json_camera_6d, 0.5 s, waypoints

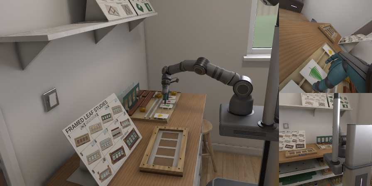R 191 56 1614, 7 93 36, -33 36 -87, 45, tips 13 0 104, 13 79 105, 5 37 62. Base. Camera 702, -7 -93 -36
{"arm": {"position": [0.191, 0.056, 1.614], "rotation": [0.942, 0.054, -0.330, -0.326, 0.363, -0.873], "gripper": 0.045, "thumb": [0.013, 0.000, 0.104], "index": [0.013, 0.079, 0.105], "middle": [0.005, 0.037, 0.062]}, "base": [0.000, 0.000, 0.000]}

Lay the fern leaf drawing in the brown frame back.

{"arm": {"position": [0.193, 0.088, 1.627], "rotation": [0.940, 0.055, -0.335, -0.332, 0.363, -0.871], "gripper": 0.045, "thumb": [0.013, -0.001, 0.104], "index": [0.013, 0.079, 0.105], "middle": [0.005, 0.037, 0.063]}, "base": [0.000, 0.000, 0.000]}
